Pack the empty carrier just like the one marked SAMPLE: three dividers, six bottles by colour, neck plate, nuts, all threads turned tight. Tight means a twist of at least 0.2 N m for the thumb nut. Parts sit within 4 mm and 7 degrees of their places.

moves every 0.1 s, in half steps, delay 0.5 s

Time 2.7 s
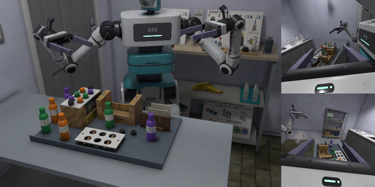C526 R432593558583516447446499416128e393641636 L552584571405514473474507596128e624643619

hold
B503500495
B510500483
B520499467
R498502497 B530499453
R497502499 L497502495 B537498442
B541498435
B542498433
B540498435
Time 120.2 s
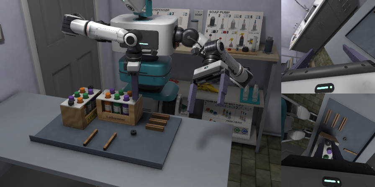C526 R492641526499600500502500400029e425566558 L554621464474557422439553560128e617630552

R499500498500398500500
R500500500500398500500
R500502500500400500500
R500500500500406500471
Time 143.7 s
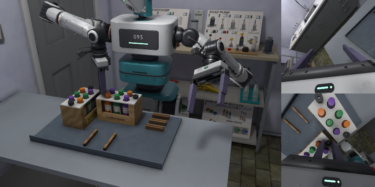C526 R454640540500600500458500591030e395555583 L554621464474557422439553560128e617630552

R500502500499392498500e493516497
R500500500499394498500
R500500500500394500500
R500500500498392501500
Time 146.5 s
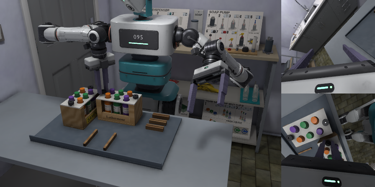C526 R454640540500600501579499561024e389579578 L554621464474557422439553560128e618630552

R500500500500608500500
R500500500500608500500
R500500500500606500500e502482503
R500500500500606500500
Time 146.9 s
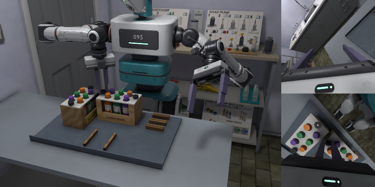C526 R454640540500600500598500518024e389578578 L554621464474557422439553560128e617630552

R500500500500608500500
R500500500502608499500e504486502
R500500500502608499500
R500500500500608500500
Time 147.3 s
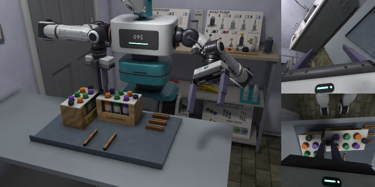C526 R454640540500600500580500440024e389576579 L554621464474557422439553560128e617630552

R500500500502606499500e507480503
R500500500502606499500
R500500500502608499500
R500500500502608499500
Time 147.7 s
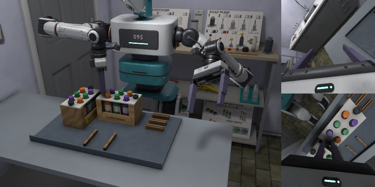C526 R454640540500600500510500401024e390572580 L554621464474557422439553560128e617630552

R500500500502606499500e507480503
R500500500500606500500
R500500500500608500500
R500500500500608500500
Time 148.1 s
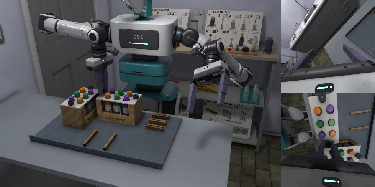C526 R454640540500600500434500425024e390568580 L554621464474557422439553560128e617630552

R500500500502608499500e510476505
R500500500502608499500
R500500500500606500500
R500500500501606502500
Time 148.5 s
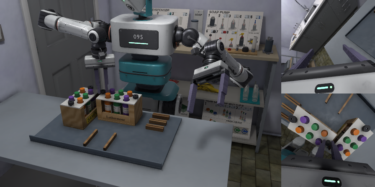C526 R454640540500600500400500497024e391564581 L554621464474557422439553560128e617630552

R500500500501608502500
R500500500500600500510e515474505
R500500500500560500506
R500500500500520500500
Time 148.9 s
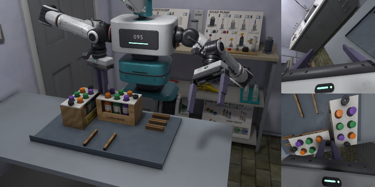C526 R454640540501600500430500572024e393559583 L554621464474557422439553560128e617630552

hold
hold
hold
hold
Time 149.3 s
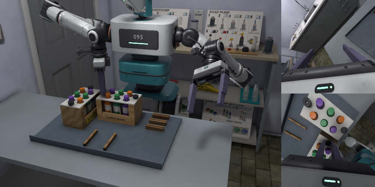C526 R454640540500600500498500600024e395554584 L554621464474557422439553560128e617630552

hold
R500500500500454500500
R500500500500408500500
R499502498500394500500
R499502498500392500500
R500500500500392500500e494518494
